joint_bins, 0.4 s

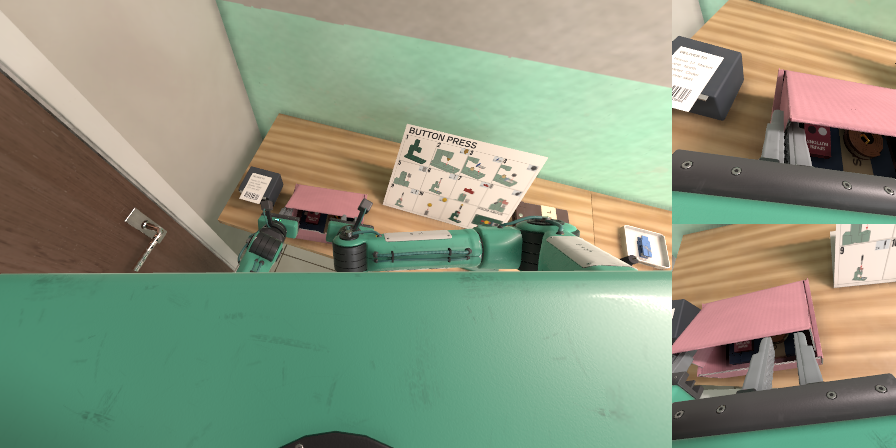R joints 39 25 -94 112 -9 -90 105, 458 -41 1005, 72 -5 -70, -16 -98 -10, 22. L joints -9 8 -19 93 -13 -24 21, 546 148 913, 84 -16 -51, -19 -98 0, 2. Torso joints 926. Base. Camera 115 -1 1696, 43 0 -90, 0 -100 0

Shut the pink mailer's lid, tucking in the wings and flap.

143 113 157 94 198 168 106 51 128 128 128 128 128 128 128 7 129 128 128 128
